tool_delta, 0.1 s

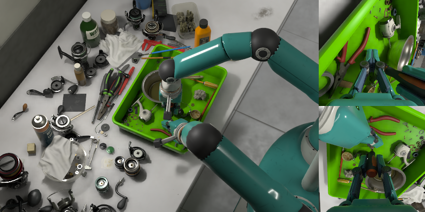R -4 1560 883, 0 100 0, -100 0 8, 20. L -21 1635 865, -44 66 61, -21 -74 64, 0. Camera 1658, -2 87 50, 100 3 0

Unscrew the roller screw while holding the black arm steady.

R500499504500500446480 L499495503502500500500
